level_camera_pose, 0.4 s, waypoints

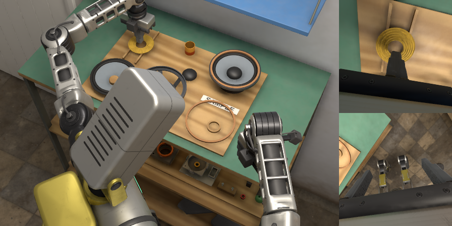R 184 1072 550, 0 100 0, 43 0 -90, 110. L -135 1225 1150, 0 100 0, 86 0 -51, 0. Base. Camera 1279, -2 83 56, 100 3 0
R546768388500600500543500410110 L466806538500600500586500449000 B500500500

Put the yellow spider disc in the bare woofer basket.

R546768387 L466807538500600500586500449000
